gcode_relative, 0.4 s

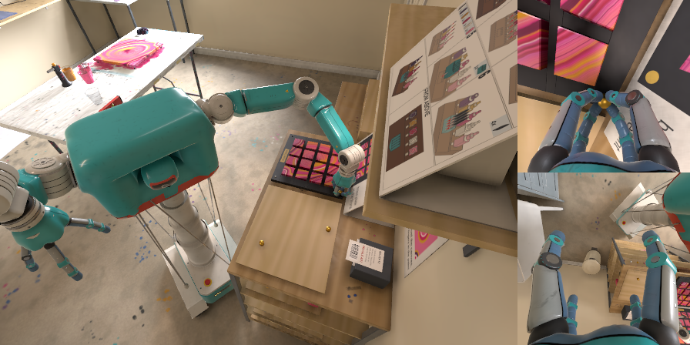R 342 -243 1268, 0 1 -100, 0 100 1, 126, tips 0 -73 123, 72 0 123, 0 72 123, -72 0 123. L 413 584 880, 0 1 -100, -17 99 1, 12, tips 0 13 122, 11 0 123, 0 -12 122, -14 0 123. Base. Camera 775 -26 1781, -55 33 -76, 56 83 -4

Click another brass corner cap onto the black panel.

T2 G91 G1 X0.9 Y-0.7 Z10.0 A0.0 B0.0 C0.0 S0.4
T2 M100 (thumb) 0.0 6.9 4.9
T2 M100 (index) 11.0 0.0 8.7
T2 M100 (middle) 0.0 -11.1 7.7
T2 M100 (ring) -11.5 0.0 9.0
